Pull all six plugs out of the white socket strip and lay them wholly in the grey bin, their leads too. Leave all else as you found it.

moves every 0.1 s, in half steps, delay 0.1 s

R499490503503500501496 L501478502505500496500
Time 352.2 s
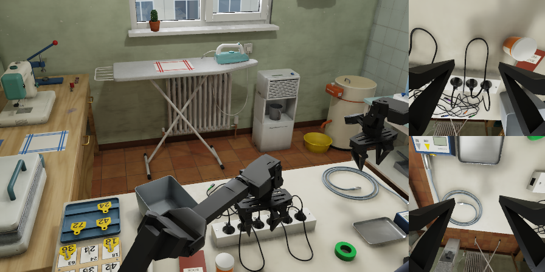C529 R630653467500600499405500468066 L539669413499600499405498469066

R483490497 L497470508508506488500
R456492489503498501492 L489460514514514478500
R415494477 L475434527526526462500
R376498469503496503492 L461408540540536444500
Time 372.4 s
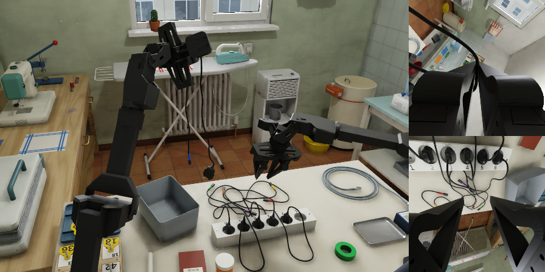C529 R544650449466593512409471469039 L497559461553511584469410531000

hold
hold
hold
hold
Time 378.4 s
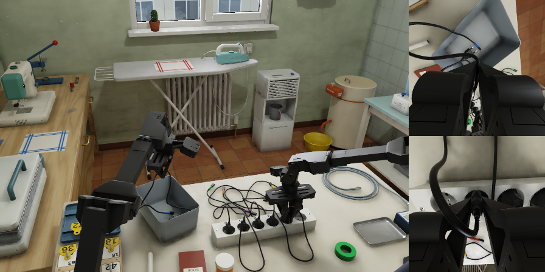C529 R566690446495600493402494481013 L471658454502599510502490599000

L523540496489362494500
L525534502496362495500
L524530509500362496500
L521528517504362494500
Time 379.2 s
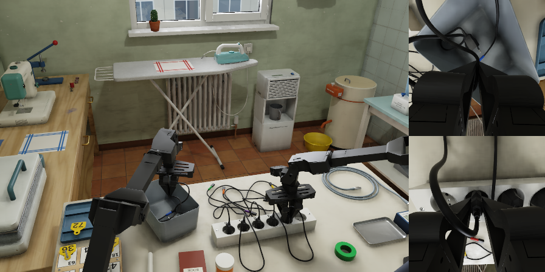C529 R566690446495600493402494482013 L475674456500600503400501494000

L489516547517362484500
L479522540510360482500
L474522534507360481500
L471520529502360481500
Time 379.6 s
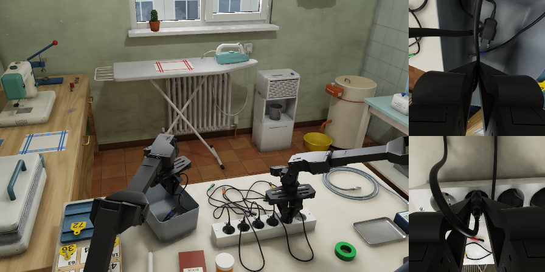C529 R566690446495600493402494482013 L474679463502599511436510424000

L471520522501360482500
L470522516497360484500
L472518511497360484500
L474518505494364487500
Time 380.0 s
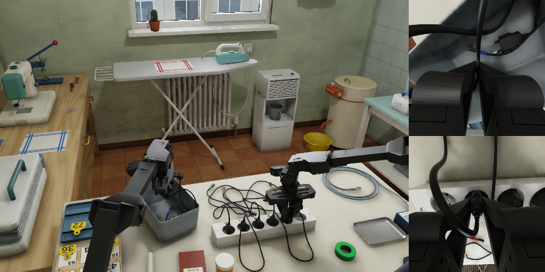C529 R566690446495600493402494482013 L469685465502599510513510401000

L478518499493374490500
L481518493490390493500
L489510494493416494500
L491502495495440498500
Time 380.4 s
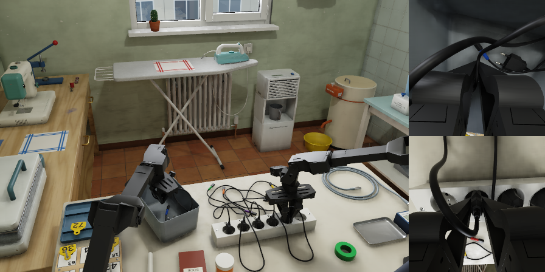C529 R566690446495600493402494482013 L466690464501600505575503434000

L494494501499464498500
hold
hold
hold
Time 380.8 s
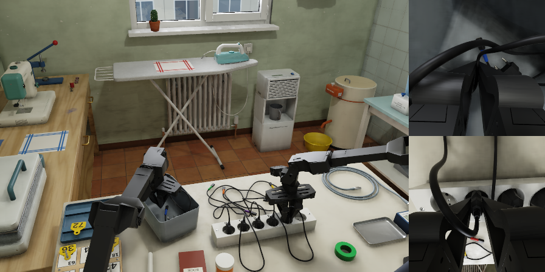C529 R566690446495600493402494482013 L465692463500600503587501451000

hold
hold
hold
R495482504502500505500 L499484507504498498520
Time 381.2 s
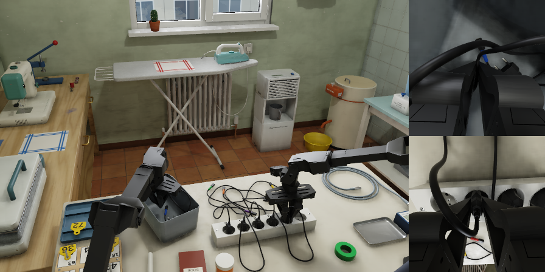C529 R566690446495600493402494482013 L465692463500600503587501451000

R492466506503500507500 L499482507504500498500
R490458507504500509500 L502468504504510500500
R490450507 L504450500506524499500
R488442508 L512422497512546501500
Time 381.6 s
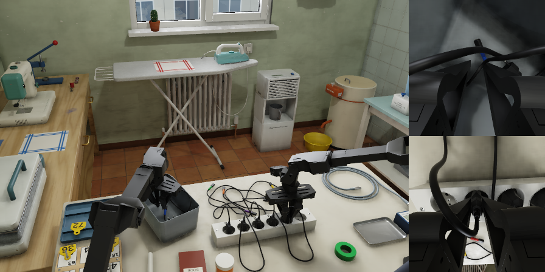C529 R566690446495600493402494482013 L465692463500600502586501449020

R488432508 L519388494516562501500
R488426508507500510500 L530352489521580502500
R488420508 L535334484524590500500
R490412507 L537338479527600501503
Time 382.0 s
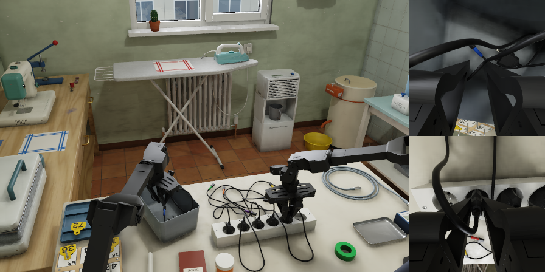C529 R566687446496600492402495482013 L468682461501600505562504422020

R492408506507500510500 L538348476530604499506
R500398500 L539364475536606497500
R505382498506496508500 L542382476541606492504
R500360496510478513500 L543394474545606493500
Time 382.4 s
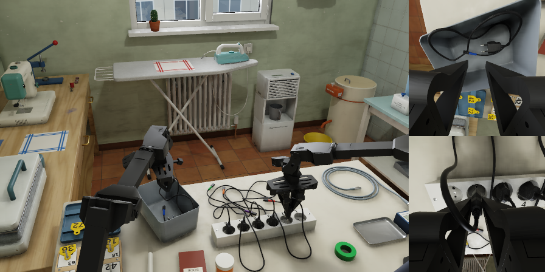C529 R567678446495600493402494482013 L473664458507598516507515401030

R489346494515454518500 L542400472548604494504
R467348495522420525500 L541402470551602496500
R447354494531394530500 L540402471553602500504
R432360496539378533500 L540402471555600501500
